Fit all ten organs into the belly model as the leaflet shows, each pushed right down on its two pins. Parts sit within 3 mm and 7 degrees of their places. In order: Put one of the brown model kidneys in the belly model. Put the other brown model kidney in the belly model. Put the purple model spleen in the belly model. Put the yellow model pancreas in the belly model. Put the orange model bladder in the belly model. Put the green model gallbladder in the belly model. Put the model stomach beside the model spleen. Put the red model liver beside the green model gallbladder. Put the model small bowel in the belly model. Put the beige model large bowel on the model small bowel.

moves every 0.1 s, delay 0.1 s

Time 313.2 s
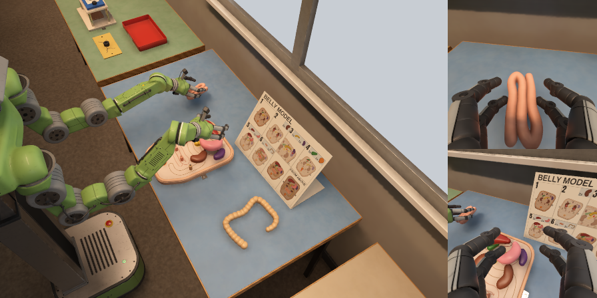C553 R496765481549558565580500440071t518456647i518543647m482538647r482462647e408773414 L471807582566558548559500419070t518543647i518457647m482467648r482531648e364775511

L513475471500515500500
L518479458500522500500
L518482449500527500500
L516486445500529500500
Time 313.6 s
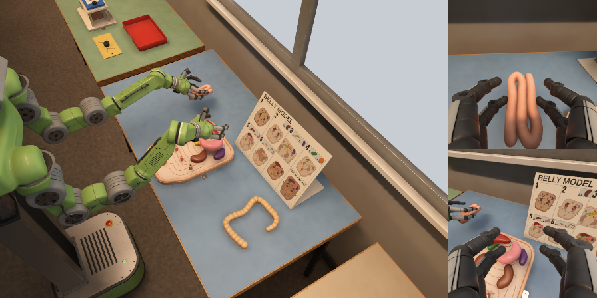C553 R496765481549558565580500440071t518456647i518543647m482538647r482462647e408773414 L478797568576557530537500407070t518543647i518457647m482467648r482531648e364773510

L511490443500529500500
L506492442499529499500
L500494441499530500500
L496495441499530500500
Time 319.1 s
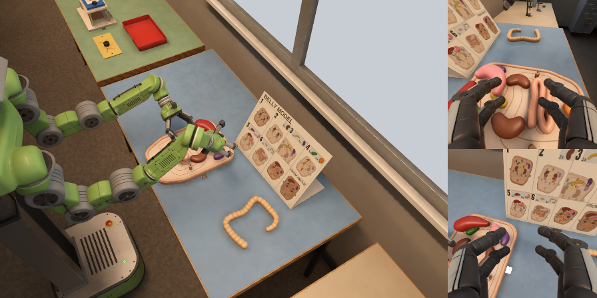C553 R507776462543579545572501431046t518469646i518531646m482527645r482473645e415766412 L462798501553557438424499435070t518543647i518457647m482462647r482536647e361773504

R513524452487508513500t500500501i500502501m500506502r500495502 L514495553501474500500
R511524452487508513500m500504501r500496501 L510495553500474500500
R509524452487508513500 L507497554500474500500
R506524451488508514500e519487492 L503498555501475500500
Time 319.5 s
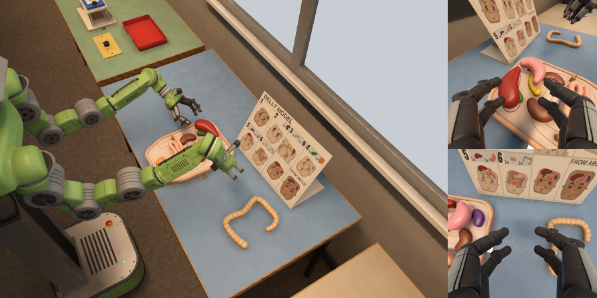C553 R512788441529592525563501423043t518471646i518529646m482529647r482471647e423759409 L469796525572558461454499411070t518543647i518457647m482462647r482536647e359773508

R503525451488509514500t500499500m500501500e521489492 L500498555501475500500
R501524453489508514500e520488491 L496497555501475500500e496504507
R499522456490507514500 L492498554501476500500e497505507
R497517464492506511500e518497493 L489499553501477500500e498502504
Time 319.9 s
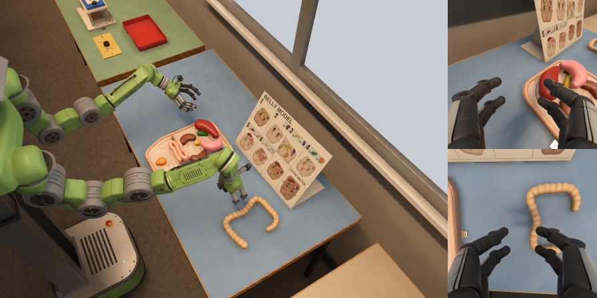C553 R513799420510599507554501416045t518470647i518530646m482530647r482470647e431753405 L469795549581558489487499401070t518543647i518457647m482462647r482536647e357773511

R497512476495505507500e509502497 L487499549501478500500e497500506
R498507487497503504500 L487499539500482500500
L490498526500488500500
L494500514501493500500
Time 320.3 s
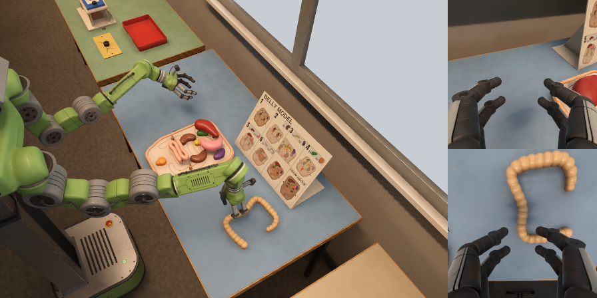C553 R513804411500600500549500413045t518469647i518530646m482530647r482470647e436751402 L465795568580558511515499401070t518543647i518457647m482462647r482536647e356774513

hold
hold
L499499499500500500500
R498499500
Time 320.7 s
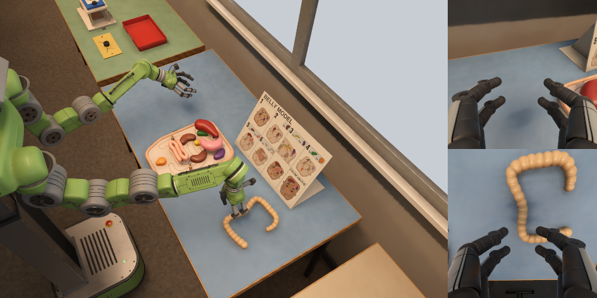C553 R512804411500600500549500413045t518469647i518530646m482530647r482470647e436751402 L464795570580558515519499402070t518543647i518457647m482462647r482536647e355774513

hold
R498505500
R499515500
R499528500
R499537500 L499499500
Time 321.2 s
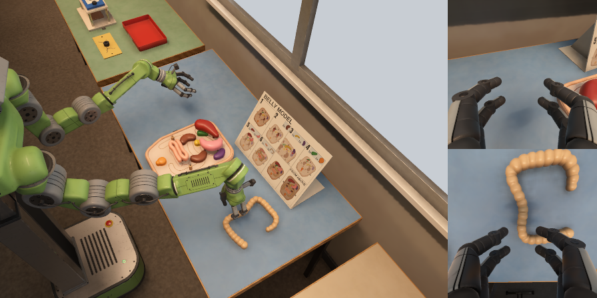C553 R512807411500600500549500413045t518469647i518530646m482530647r482470647e436753402 L464795570580559515519499402070t518543647i518457647m482462647r482536647e355774513

R498539500
R498532500
R498521500
R499509499
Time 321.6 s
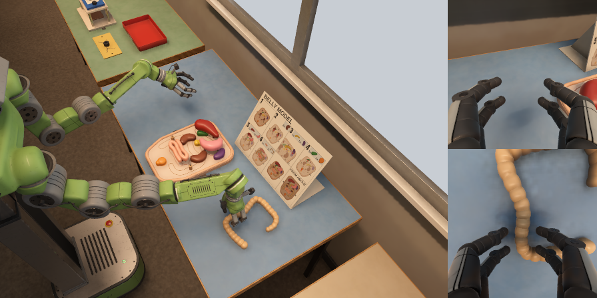C553 R512823411499600500549500413045t518469647i518530646m482530647r482470647e436761402 L464795571580559515519499402070t518543647i518457647m482462647r482536647e355774513

R499501500
hold
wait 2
Rt500505500i500495500m500495500r500505500
hold
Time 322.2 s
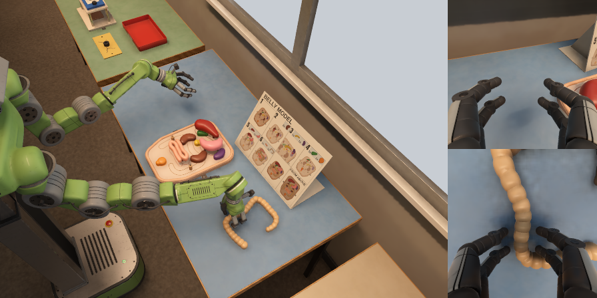C553 R513825411500600500549500413045t518469647i518530646m482530647r482470647e435762402 L464795570580559515519499402070t518543647i518457647m482462647r482536647e355774513

Rt500505500i500495500m500495500r500505500
Rt500505500i500495500m500495500r500505500
Rt500505500i500495500m500495500r500505500
Rt500505500i500495500m500495500r500505500
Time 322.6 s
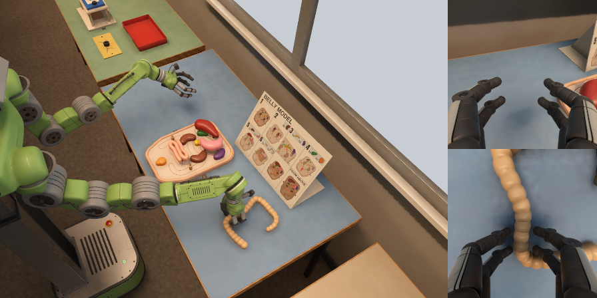C553 R513825411500600500549500413034t518475647i518525646m482525647r482475647e435762402 L464795570580559515519499402070t518543647i518457647m482462647r482536647e355774513

Rt500505500i500495500m500495500r500505500
Rt500505500i500495500m500495500r500501500
Rt500500499i500495500m500499500
Rt500506498i500491498m500490497r500510497
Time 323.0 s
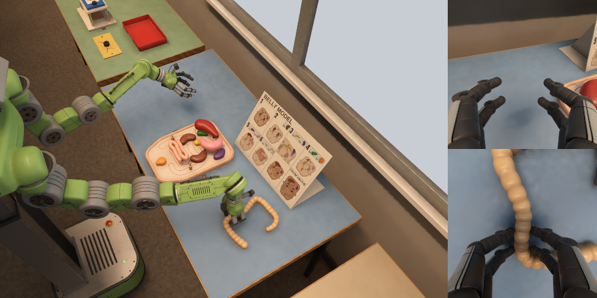C553 R513825411500600500549500413024t518480647i518519647m482520647r482478647e435762402 L464795571580559515519499402070t518543647i518457647m482462647r482536647e355774513

Rt500518492i500475489m500474488r500528488
Rt500529486i500462478m500461477r500541477
Rt500531483i500459474m500458474r500544473
Rt500530484i500460475m500459475r500543474
Rr500542474
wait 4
R498498500
hold
R498498500
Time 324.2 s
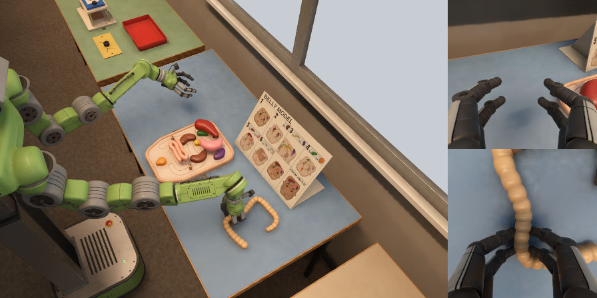C553 R513825411500600500549500413019t519483646i518518646m482518646r482481646e435763402 L464795570580559515519499402070t518543647i518457647m482462647r482536647e355774513

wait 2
R498485500
R498470502500497500500
R497461511500487499500
R496460520500477499500
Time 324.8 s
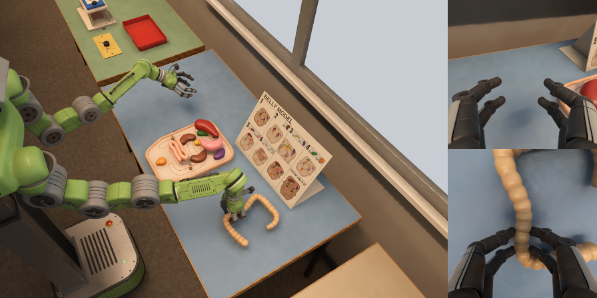C553 R512818412500600500552500415019t519483645i518518646m482518646r482482646e435760402 L464795570580559515519499402070t518543647i518457647m482462647r482536647e355774513

R495465525500471500500t500528485i500459474r500541475
R495473527500469500500
R494481528500468500500
R493484527500467500500e501499515 Le502498501
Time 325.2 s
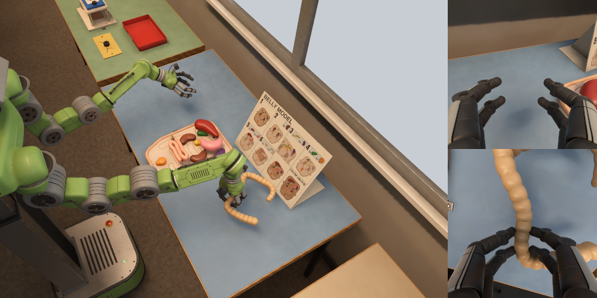C553 R511805422500600500583500444019t519483646i518518646m482518646r482482646e435753407 L464795571580559515519499402070t518543647i518457647m482462647r482536647e355774513

R493486526500467499500e499500514
R492488526501468499500e499498513
R491489526501469500500
R491491526500468500500
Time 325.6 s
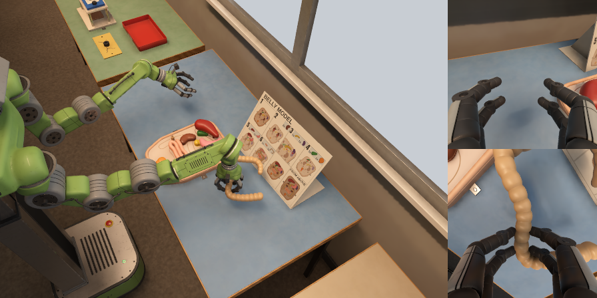C553 R508801434500600500599500489019t519483645i518518646m482518646r482482646e435752413 L464795571580559515519499402070t518543647i518457647m482462647r482536647e355773513

R491491526500468500500
R490492525501468500500
R489493525502468499500
R489494525501469499500
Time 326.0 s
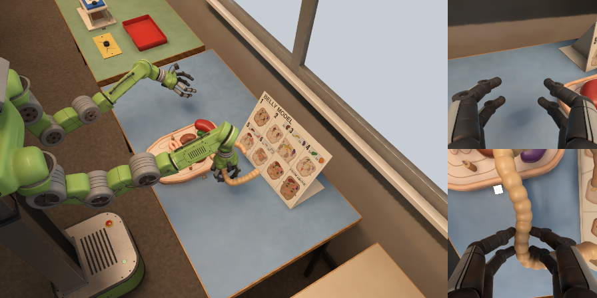C553 R505798445500600500593500537019t519483645i518518646m482518646r482482646e434751419 L464795571580559515519499402070t518543647i518457647m482462647r482536647e355774513

R488494524501469500500
R488494525501468501500
R488494524501468500500
R487495524501468500500
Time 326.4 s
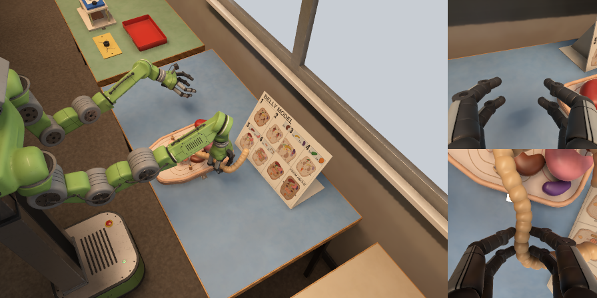C553 R501796456500600500566500576019t519483645i518518646m482518646r482482646e432752424 L464795571580559515519499402070t518543647i518457647m482462647r482536647e355774513

R486497523501468500500
R486496523501468500500
R485497523501468501500i500458473r500541476
R485497522501468501500
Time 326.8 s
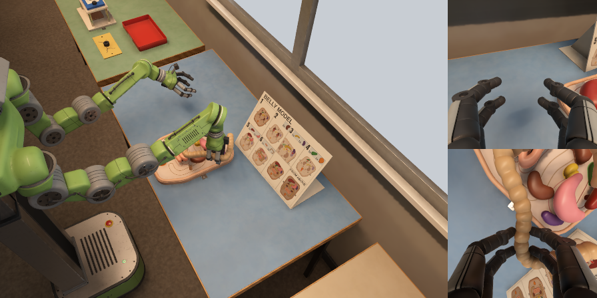C553 R496795467500600500523500597019t519483645i518518646m482518646r482482646e430753430 L464795571580559515519499402070t518543647i518457647m482462647r482536647e355774513

R485497522501468500500
R484498522501468500500
R483498521501469501500e495498513
R483499521500469501500e494496512
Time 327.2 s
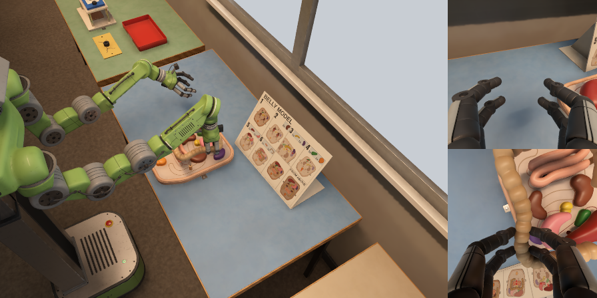C553 R490795477500600500475500597019t519483645i518518646m482518646r482482646e428754435 L464795571580559515519499402070t518543647i518457647m482462647r482536647e355774513

R483498520500468500500e494497513
R483499520501468501500e493499512
R482500520501468501500e493498512
R482500520500468501500
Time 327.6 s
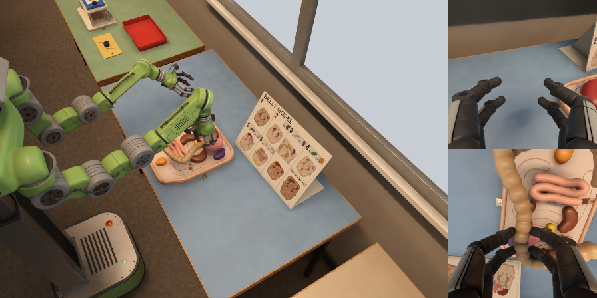C553 R483795486499600500434499575019t519483645i518518646m482518646r482482646e425754440 L464795571580559515519499402070t518543647i518457647m482462647r482536647e355773513

R481501519500468501500
R481501519500468501500
R481503518500468500500
R481503518500468500500
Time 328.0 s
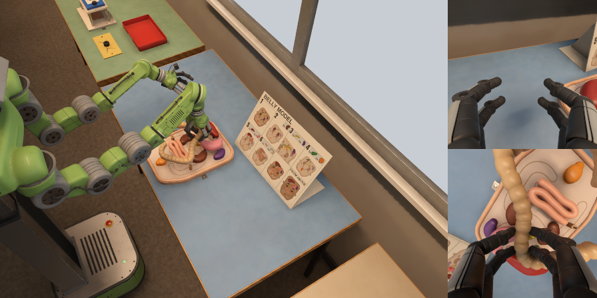C553 R476796495499600499406499535019t519483645i518518646m482518646r482482646e421755445 L464795571580559515519499402070t518543647i518457647m482462647r482536647e355773513

R480505517500468501500
R480506517500468501500
R480509516500469501500
R481512514500472500500
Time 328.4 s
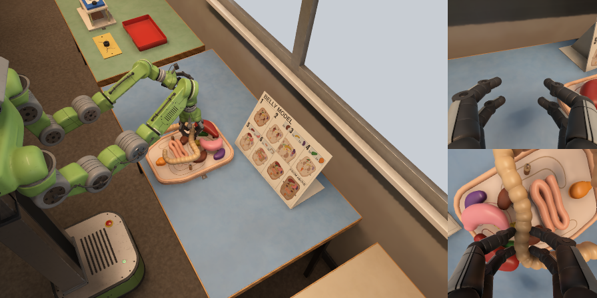C553 R468799504499600499401499488019t519483645i518518646m482518646r482482646e417758450 L464795571580559515519499402070t518543647i518457647m482462647r482536647e355773513

R486517509500480500500
R493520504500490500500
R497513500500496501500t499528486i501458472m501459475
hold
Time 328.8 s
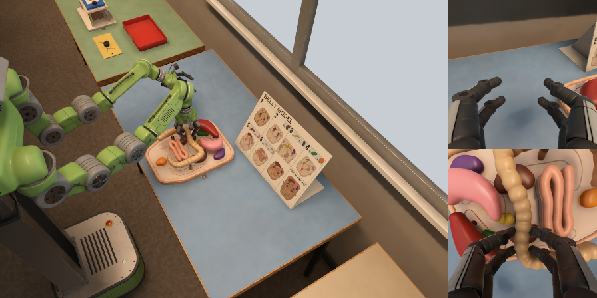C553 R463807508500600499407499464019t519483645i518518646m482518646r482482646e414763452 L464795571580559515519499402070t518543647i518457647m482462647r482536647e355773513

R499498498
hold
R498498498499500499500
R499498498
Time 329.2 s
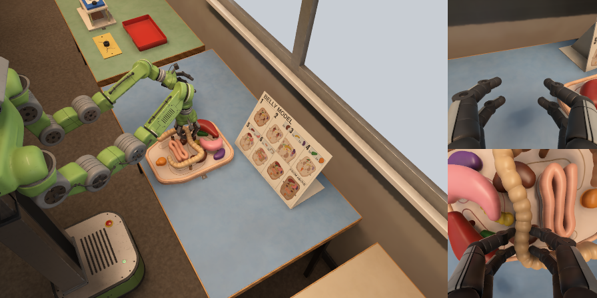C553 R463808508499600499407499463019t518483646i518518646m482518646r482482646e414764452 L464795571580559515519499402070t518543647i518457647m482462647r482536647e355773513

hold
hold
R500501497499500502500
R500503496498501503500r501540477
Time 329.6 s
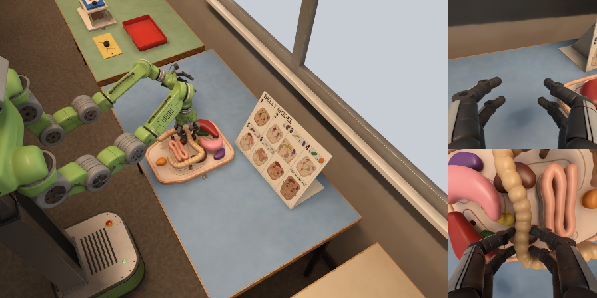C553 R463808508500600499407499463019t518483646i518518646m482518646r482482646e414764452 L464795571580559515519499402070t518543647i518457647m482462647r482536647e355773513

R500505496
R499505497499500501500
R499505498
R499505498
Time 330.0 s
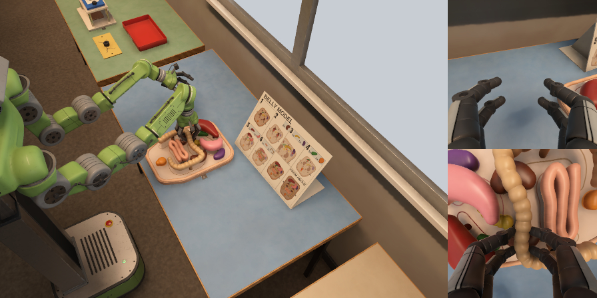C553 R464811507497600497407496464019t518483646i518518646m482518646r482482646e415763452 L464795571580559515519499402070t518543647i518457647m482462647r482536647e355773513

R499504498
R499502498
hold
R499499498
